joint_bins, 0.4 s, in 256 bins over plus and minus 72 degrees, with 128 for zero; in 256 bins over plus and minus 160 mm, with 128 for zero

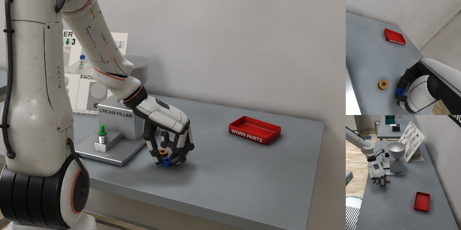R joints -30 2 134 -67 54 98, 489 107 29, 0 0 -100, 73 -69 0, 20, tips 21 45 177, 34 86 178, 9 85 178, -14 58 82, -30 58 75. Torso joints 465. Base. Camera -225 -498 566, 71 58 -40, 64 -77 1

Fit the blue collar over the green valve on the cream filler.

120 123 121 133 146 118 10 128 128 128 128 128 128 128 128 128 128 129 128 128 129 127 128 128 128 128
